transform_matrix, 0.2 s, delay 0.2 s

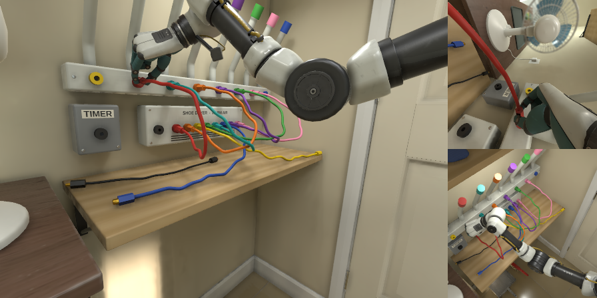R 750 -290 1035, 69 -28 -67, 38 93 0, 3, tips 17 35 124, 16 60 125, 7 45 63, -10 43 56, -22 42 51. Base. Camera 342 155 979, 37 -91 -20, -92 -38 3
matrix: -0.624 0.377 0.685 0.750 0.252 0.926 -0.280 -0.290 -0.740 -0.002 -0.673 1.035; gripper: 0.003; thumb: 0.017 0.035 0.124; index: 0.016 0.060 0.125; middle: 0.007 0.045 0.063; ring: -0.010 0.043 0.056; little: -0.022 0.042 0.051
base: 0.000 0.000 0.000

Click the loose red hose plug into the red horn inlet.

matrix: -0.620 0.381 0.686 0.747 0.255 0.925 -0.283 -0.291 -0.742 -0.001 -0.670 1.034; gripper: 0.000; thumb: 0.019 0.062 0.113; index: 0.021 0.034 0.114; middle: 0.007 0.044 0.063
